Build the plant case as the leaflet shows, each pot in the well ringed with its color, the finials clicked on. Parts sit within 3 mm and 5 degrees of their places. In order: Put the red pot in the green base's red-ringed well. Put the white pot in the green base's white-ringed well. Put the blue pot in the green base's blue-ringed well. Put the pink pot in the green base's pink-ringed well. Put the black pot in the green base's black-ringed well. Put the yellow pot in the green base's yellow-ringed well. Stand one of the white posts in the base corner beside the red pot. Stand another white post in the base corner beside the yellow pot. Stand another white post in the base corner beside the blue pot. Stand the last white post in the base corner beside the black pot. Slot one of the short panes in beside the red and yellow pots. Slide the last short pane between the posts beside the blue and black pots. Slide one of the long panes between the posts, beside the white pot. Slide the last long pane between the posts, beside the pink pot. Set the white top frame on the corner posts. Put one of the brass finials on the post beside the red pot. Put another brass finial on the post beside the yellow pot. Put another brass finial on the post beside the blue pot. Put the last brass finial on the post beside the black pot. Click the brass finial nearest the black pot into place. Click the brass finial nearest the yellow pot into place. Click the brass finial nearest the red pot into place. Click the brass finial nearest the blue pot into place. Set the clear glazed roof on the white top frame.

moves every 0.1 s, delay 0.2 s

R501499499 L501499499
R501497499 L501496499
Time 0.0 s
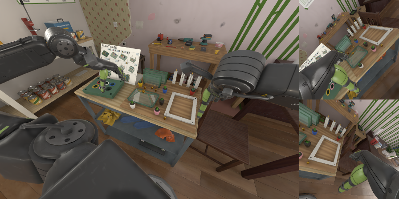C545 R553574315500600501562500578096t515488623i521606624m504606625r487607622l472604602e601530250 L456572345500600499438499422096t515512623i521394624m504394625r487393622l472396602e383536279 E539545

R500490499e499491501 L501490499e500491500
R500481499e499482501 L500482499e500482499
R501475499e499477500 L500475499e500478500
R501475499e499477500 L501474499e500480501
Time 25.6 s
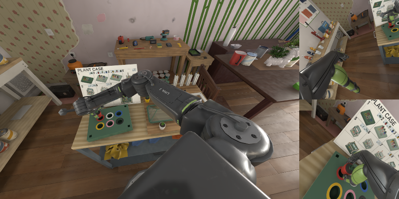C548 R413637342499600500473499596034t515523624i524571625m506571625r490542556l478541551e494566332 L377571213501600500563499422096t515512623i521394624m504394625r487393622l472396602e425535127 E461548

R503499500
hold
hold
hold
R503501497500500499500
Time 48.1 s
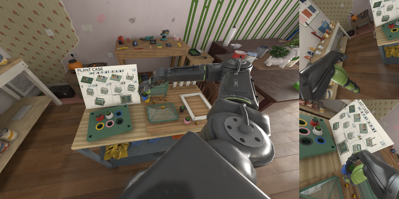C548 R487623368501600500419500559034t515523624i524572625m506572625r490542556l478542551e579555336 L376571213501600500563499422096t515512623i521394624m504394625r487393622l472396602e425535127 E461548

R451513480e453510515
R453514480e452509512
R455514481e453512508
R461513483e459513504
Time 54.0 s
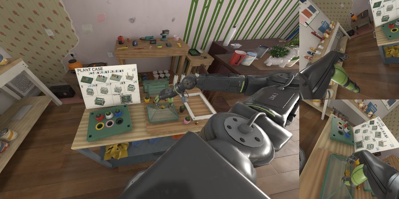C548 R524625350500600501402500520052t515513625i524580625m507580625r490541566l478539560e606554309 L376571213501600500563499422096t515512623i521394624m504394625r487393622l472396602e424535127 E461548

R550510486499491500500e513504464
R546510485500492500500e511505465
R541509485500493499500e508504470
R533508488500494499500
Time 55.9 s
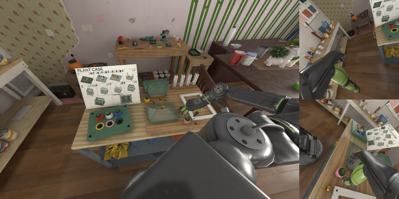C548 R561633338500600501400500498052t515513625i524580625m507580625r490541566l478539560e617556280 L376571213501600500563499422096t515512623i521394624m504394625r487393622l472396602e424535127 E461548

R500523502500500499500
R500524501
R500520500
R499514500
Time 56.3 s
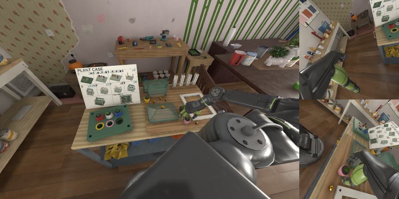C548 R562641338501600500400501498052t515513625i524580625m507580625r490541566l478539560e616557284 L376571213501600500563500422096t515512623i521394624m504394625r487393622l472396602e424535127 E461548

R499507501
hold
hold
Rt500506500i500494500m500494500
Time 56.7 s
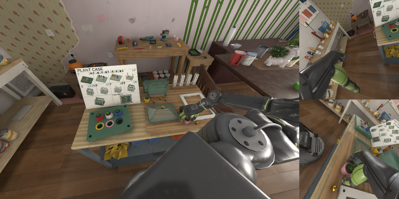C548 R562647338501600500400501498052t515513625i524580625m507580625r490541566l478539560e615559286 L376571213501600500563500422096t515512623i521394624m504394625r487393622l472396602e424535127 E461548

Rt500512500i500488500m500488500
Rt500505500i500495500m500494500
R499500500t500506499i499498500m500498499r500500499l501500499
Rt501508498i499498499m499498499r500500497l501500497
hold
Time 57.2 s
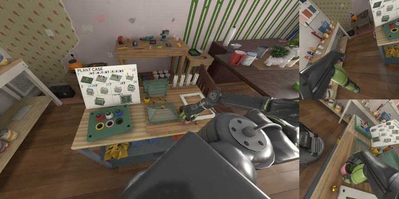C548 R562647338501600500400501498037t515520625i524573625m507572626r490541566l478539560e615559286 L376571213501600500563500422096t515512623i521394624m504394625r487393622l472396602e424535127 E461548

Ri500495499m500495499r500500497
Rt500506499r500500497l501500497
hold
Rt500507499r500500497
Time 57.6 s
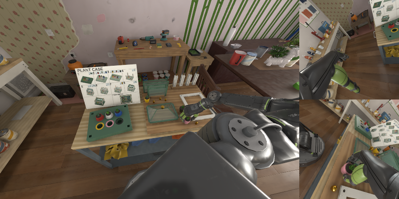C548 R562647338501600500400501498035t515523624i524572625m506572625r490541562l479539557e615559286 L376571213501600500563500422096t515512623i521394624m504394625r487393622l472396602e424535127 E461548

Rr500500497l500500498
R499497501
R494486500
R486474500500499500500r499501498l500501499
R471472499500498500500
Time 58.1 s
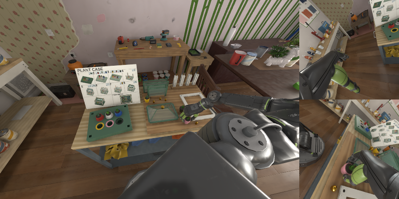C548 R562646338501600500400501498034t515522624i524572625m507572625r491540559l479539553e615558286 L376571213501600500563500422096t515512623i521394624m504394625r487393622l472396602e424535127 E461548

R456476498500497500500
R447482498499497500500r500501499l500501499e493497526
R446487498499497500500e490499532
R445490498500497500500e486499537
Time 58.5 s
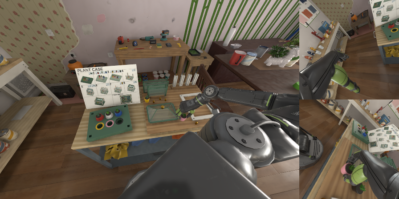C548 R550636337501600500400501495034t515522624i524572625m507572625r490541557l479540552e615555289 L376571213501600500563500422096t515512623i521394624m504394625r487393622l472396602e424535127 E461548

R445492497500497500500r500501499l500501499
R445494498500497501500
R446496498500497501500
R445497497500497500500
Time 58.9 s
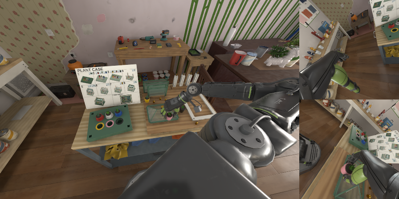C548 R526631336502600500400502490034t515522624i524572625m507572625r490542556l478541551e608555305 L376571213501600500563499422096t515512623i521394624m504394625r487393622l472396602e424535127 E461548

R445498497500497500500
R445499498500497501500
R445499497500497501500
R446500497500498501500e449499534
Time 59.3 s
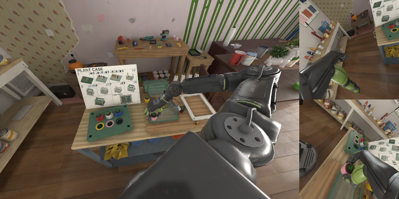C548 R502630334501600500401501485034t515522624i524572625m507572625r490542556l478542551e593555325 L376571213501600500563499422096t515512623i521394624m504394625r487393622l472396602e424535127 E461548

R446501497500497500500
R446501498501497500500
R446503497500497501500
R446504497500497501500
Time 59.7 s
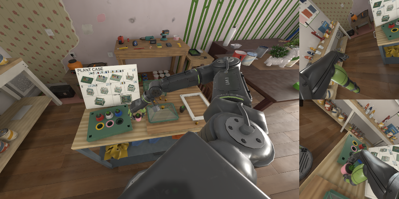C548 R478631333501600500402501481034t515522624i524572625m507572625r490542556l478542551e571555340 L376571213501600500563499422096t515512623i521394624m504394625r487393622l472396602e425535127 E461548

R447505497500497501500e445505509
R450505498501497501500e448504505 Le500499500
R454506498501497501500e452507501
R462507498e461510498
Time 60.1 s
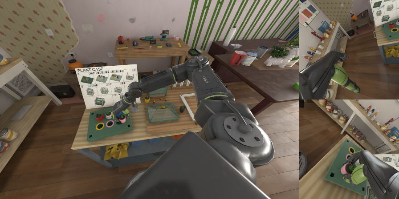C548 R454633331501600499403501476034t515522624i524572625m507572625r490542556l478542551e547558346 L376572213501600500563499422096t515512623i521394624m504394625r487393622l472396602e425535127 E461548

R470504499500499501500e470507497
R480505499500499501500
R488504499
R495500500
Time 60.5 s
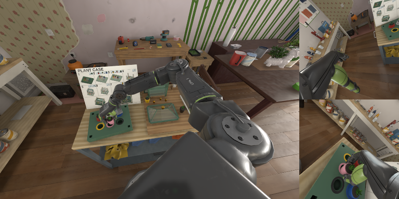C548 R436636330501600500404501473034t515522624i524572625m507572625r490542556l478542551e529561346 L376572213501600500563499422096t515512623i521394624m504394625r487393622l472396602e425535127 E461548

hold
hold
hold
hold
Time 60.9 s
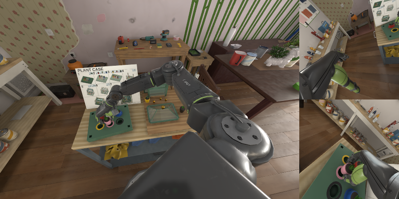C548 R432637330500600500404500473034t515522624i524572625m507572625r490542556l478542551e526562345 L376572213501600500563499422096t515512623i521394624m504394625r487393622l472396602e425535127 E461548

hold
R503498500
hold
hold
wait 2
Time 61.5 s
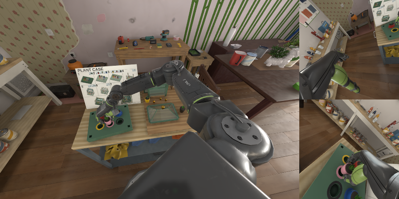C548 R433637330500600500404500473034t515522624i524572625m507572625r490542556l478542551e526562345 L376572213501600500563499422096t515512623i521394624m504394625r487393622l472396602e425535127 E461548

R502502500501499500500
R503505500502499500500
R503505500502500500500
R502503499
R502503499
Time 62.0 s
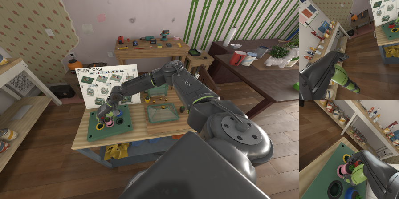C548 R433639331500600502404501472034t515522624i524572625m507572625r490542556l478542551e526563345 L376572213501600500563499422096t515512623i521394624m504394625r487393622l472396602e425535127 E461548

R502505500
R502507500
R501508500
R501507500
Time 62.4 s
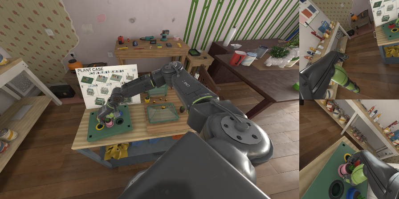C548 R433641330500600502404501472034t515522624i524572625m507572625r490542556l478542551e526563345 L376572213501600500563499422096t515512623i521394624m504394625r487393622l472396602e425535127 E461548

R501505500
R501502500500500500500
hold
hold
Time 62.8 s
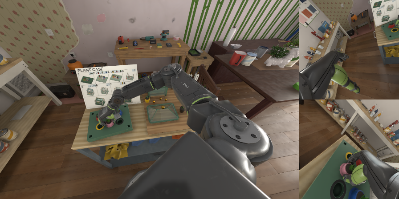C548 R433644330500600502404501472034t515522624i524571625m507571625r490542556l478542551e525566345 L376572213501600500563499422096t515512623i521394624m504394625r487393622l472396602e425535127 E461548

R501500500t500506499i499498500m500498500
Rt500502500i500499500m500499500
Rt500499500i500501500m500501500
Rt500497500i500503500m500503500
Rt500495500i500505500m500505500
Rt500494500i500505500m500506500r500500503l500498504
Rt500496500i500504500r500499504l500499503
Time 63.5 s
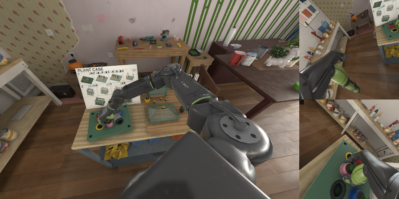C548 R433644330501600502404501472037t515520624i524572625m507572625r490542556l478542551e525566345 L376572213501600500563499422096t515512623i521394624m504394625r487393622l472396602e425535127 E461548

Rr500498507l501498506
R502497500r500500504
R502486500r500500504l500500503
R503473501r500500502l500500502
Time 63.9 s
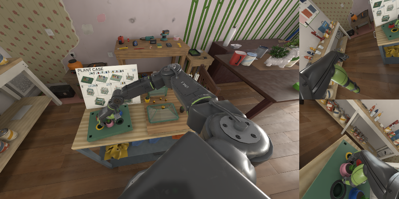C548 R433644330501600502404501472048t515515624i524578625m507578625r490541560l478540554e525566345 L376572213501600500563499422096t515512623i521394624m504394625r487393622l472396602e425535127 E461548

R512463503500502500500r500500502l500500502e516475505
R523459506500504500500t500498500i500502500m500502500r500500502
R537467510500506500500r500500502
R547478515499508500500r500499501l501500501
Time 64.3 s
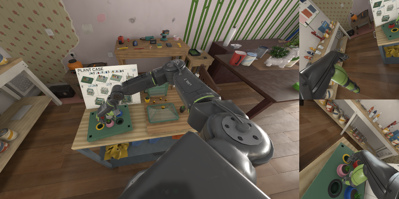C548 R436634331500600502404501474048t515515624i524578625m507578625r490541564l478540558e529559346 L376572213501600500563499422096t515512623i521394624m504394625r487393622l472396602e425535127 E461548

R551487519499509500500r500499501
R551492521499509500500e552494493
R550495522500509499500e549494488
R549497523500509499500e549498485
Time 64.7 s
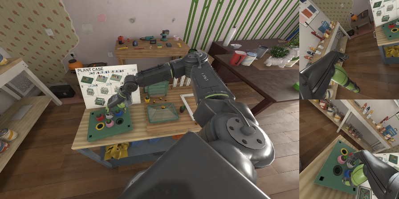C548 R454624337500600502401500485052t515513624i524580625m507580625r490540566l479539559e549553346 L376571213501600500563499422096t515512623i521394624m504394625r487393622l472396602e425535127 E461548

R550500523500509500500e547502482
R550501524500509500500
R550502523499509500500
R551504523499509499500
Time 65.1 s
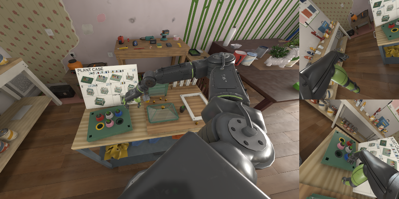C548 R475622348500600502400500499052t515513624i524580625m507580625r490540566l479539560e571552340 L376572213501600500563499422096t515512623i521394624m504394625r487393622l472396602e425535127 E461548

R551504522500509499500
R551504520500510500500
R551505517500510500500
R552506515500509500500
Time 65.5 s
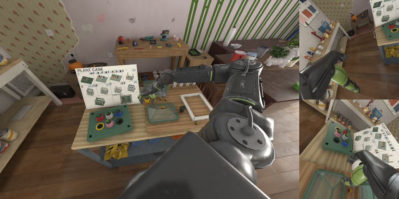C548 R497624358501600501401501513052t515513624i524580625m507580625r490540566l479539560e588554330 L376572213501600500563499422096t515512623i521394624m504394625r487393622l472396602e424535127 E461548

R553506511500509500500
R553507508500509499500e523503469
R553507504500509499500e521505467
R553507500500509500500
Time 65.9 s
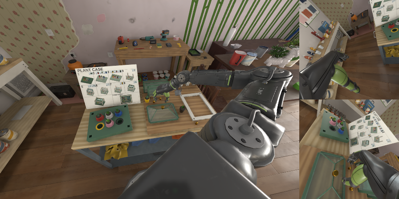C548 R521627364500600501404500527052t515513624i524580625m507580625r490540566l479539560e601554317 L376572213501600500563499422096t515512623i521394624m504394625r487393622l472396602e424535127 E461548

R551507496500509500500
R546508493499508499500
R538506492499506499500
R529505491500505500500
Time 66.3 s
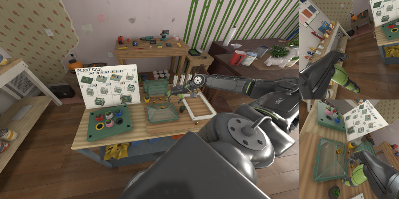C548 R544630365500600501408500540052t515513624i524580625m507580625r490540566l479539560e610556302 L376571213501600500563499422096t515512623i521394624m504394625r487393622l472396602e424535127 E461548

R520504493500504500500
R512502496
R505500499500501499500
R501500500
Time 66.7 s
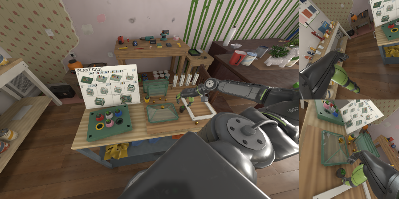C548 R558633361500600500412500547052t515513624i524580625m507580625r490540566l479539560e614556292 L376571213501600500563500422096t515512623i521394624m504394625r487393622l472396602e424535127 E461548

hold
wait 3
R498499501
R497499501
R497500501
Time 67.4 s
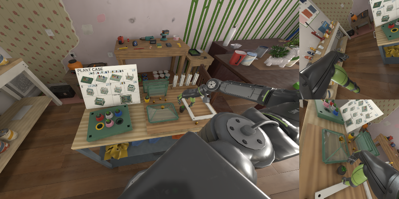C548 R559633361501600500412501548052t515513624i524580625m507580625r490540566l479539560e614556291 L376571213501600500563499422096t515512623i521394624m504394625r487393622l472396602e424535127 E461548

hold
hold
R499508500
R498518500500500501500e498506505
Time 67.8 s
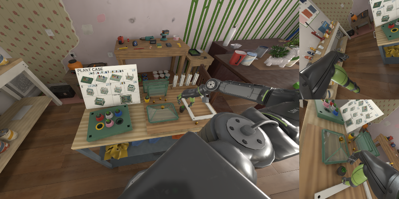C548 R559633361501600500412501548052t515513624i524580625m507580625r490540566l479539560e614556291 L376571213501600500563499422096t515512623i521394624m504394625r487393622l472396602e424535127 E461548

R499524501e497507508
R500525501e496507510
R499521500
R499514500500501500500
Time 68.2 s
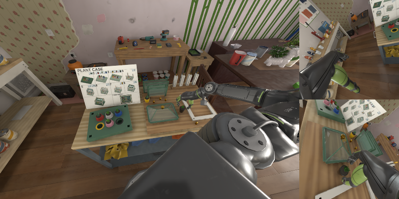C548 R559640361500600500412500548052t515513624i524580625m507580625r490540566l479539560e613557294 L376571213501600500563500422096t515512623i521394624m504394625r487393622l472396602e424535127 E461548

R500508500
hold
hold
Rt500506500i500495500m500494500
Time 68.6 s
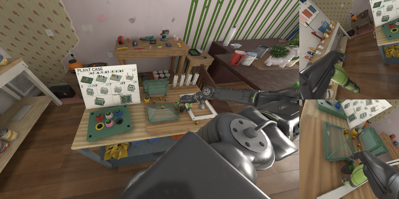C548 R559647361500600500413500549052t515513624i524580625m507580625r490540566l479539560e612559296 L376571213501600500563499422096t515512623i521394624m504394625r487393622l472396602e424535127 E461548

Rt500512500i500488500m500488500
Rt500512500
Rt501504499i500499500m500499500r500500499l500500499
Rt501507498i499499499m499500499r500500497l500500497
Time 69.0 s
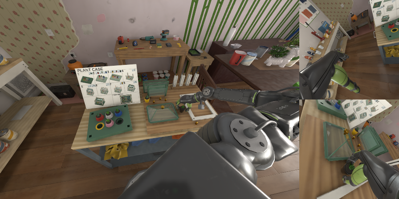C548 R559647361500600500413500549037t515520625i524572625m507572625r490540566l479539560e612559296 L376571213501600500563499422096t515512623i521394624m504394625r487393622l472396602e424535127 E461548

hold
Rt500507499i499495499m500496499r500500497
Rr500500497l501501498
Rr500500497l501501498
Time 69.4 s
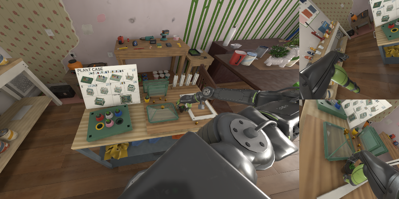C548 R559647361500600500413500549035t515523624i523573625m506573625r490540564l479539557e612559296 L376571213501600500563499422096t515512623i521394624m504394625r487393622l472396602e424535127 E461548

Rr500500497l501501498
Rt501507499i500496500r500500497l500500498
R499497500
R497485501r500501497l500500498
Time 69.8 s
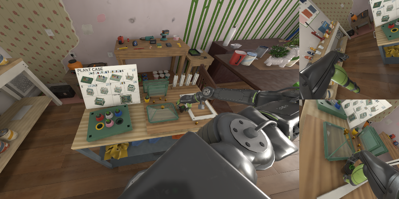C548 R559647361500600500413500549035t515522624i523572625m507571625r490540560l479540555e612559296 L376571213501600500563499422096t515512623i521394624m504394625r487393622l472396602e424535127 E461548

R493472503
R482465507
R470463511t500507499r499501499l500501499
R460469512
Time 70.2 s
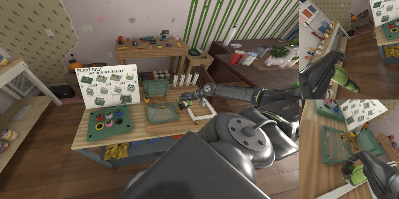C548 R556639362500600500413500549035t515522624i524572625m507571625r491541557l479540552e613557295 L376571213501600500563499422096t515512623i521394624m504394625r487393622l472396602e424535127 E461548

R454476511
R450482507r500501499l500501499
R448486503
R447490497
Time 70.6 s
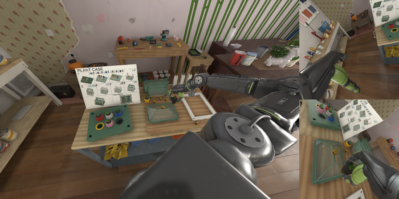C548 R539626366500600500413500549034t514522624i524572625m507572625r490542557l478541552e610554303 L376571213501600500563499422096t515512623i521394624m504394625r487393622l472396602e424535127 E461548

R448492492
R449495488
R449497485
R450500481
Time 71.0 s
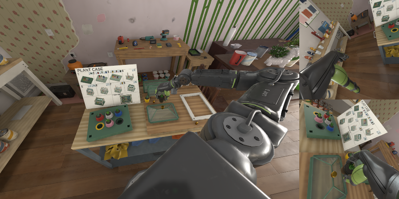C548 R516622364501600500413500549034t514522624i524572625m507572625r490542556l478542551e602554315 L376571213501600500563499422096t515512623i521394624m504394625r487393622l472396602e424535127 E461548

R451501479e469500530
R452503478e465499530
R453505477
R454507476500500500500
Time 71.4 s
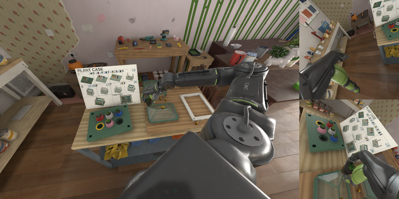C548 R494623356500600500413500549034t514522624i524572625m507572625r490542556l478542551e590555328 L376572213501600500563499422096t515512623i521394624m504394625r487393622l472396602e424535127 E461548

R454508476
R454511477
R455512478e449511517
R457513481e451511513
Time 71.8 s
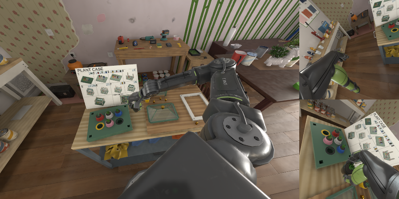C548 R474627345501600500413500548034t514522624i524572625m507572625r490542556l478542551e571557340 L376571213501600500563499422096t515512623i521394624m504394625r487393622l472396602e425535127 E461548

R460514484e453513508
R467514487e461514504
R473511491e469509502
R482509494e478508500
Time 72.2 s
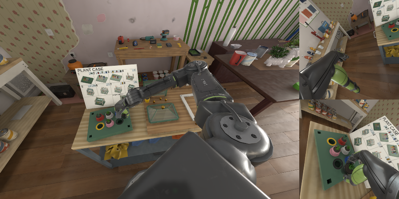C548 R455633337501600500413500549034t514522624i524572625m507572625r490542556l478542551e550562346 L376572213501600500563499422096t515512623i521394624m504394625r487393622l472396602e425535127 E461548

R489505497
R496502499
hold
hold
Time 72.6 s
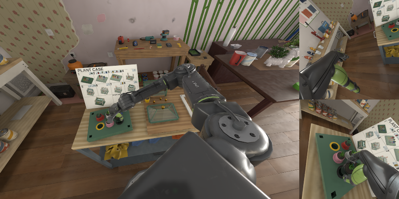C548 R447637335501600500413500549034t514522624i524572625m507572625r490542556l478542551e540566346 L376572213501600500563499422096t515512623i521394624m504394625r487393622l472396602e425535127 E461548

hold
hold
R502499500
R503499500
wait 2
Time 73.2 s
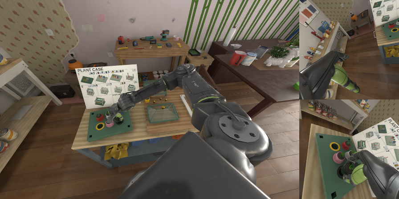C548 R448637335500600500413500549034t514522624i524572625m507572625r490542556l478542551e539566346 L376572213501600500563499422096t515512623i521394624m504394625r487393622l472396602e425535127 E461548

hold
R503502500499500500500
R504506501
R503506501499500501500
R501505500
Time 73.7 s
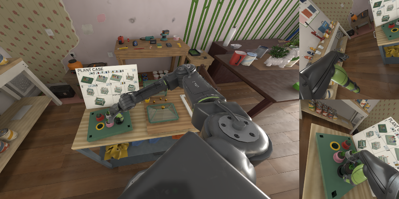C548 R448638335500600500413501549034t514522624i524572625m507572625r490542556l478542551e540566346 L376572213501600500563499422096t515512623i521394624m504394625r487393622l472396602e425535127 E461548

R501507500
R501509499
R501509499
R501507500
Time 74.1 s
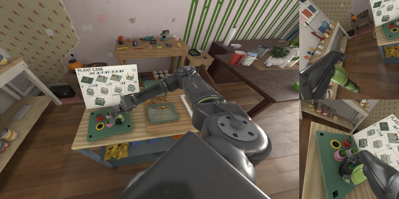C548 R449642335500600499413500549034t514522624i524572625m507572625r490542556l478542551e541568345 L376572213501600500563499422096t515512623i521394624m504394625r487393622l472396602e425535127 E461548

R501503500
Rt502507499i499495499r500501500
hold
hold
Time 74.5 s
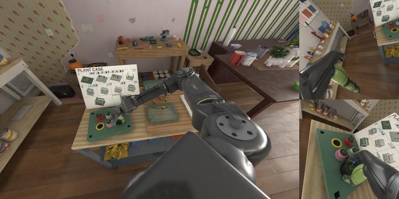C548 R448644335500600499413500549034t514522624i523572625m507572625r490543556l478542551e540570345 L376572213501600500563499422096t515512623i521394624m504394625r487393622l472396602e425535127 E461548

Rt501503500i500498500m500499500
Rt499500500i501500500m500500501r500499500
Rt500498500i500502500m500502500
Rt500496500i500504500m500504500
Rt501494500i500506500m500506499r500499502l500499501
Rm500505500l501498505
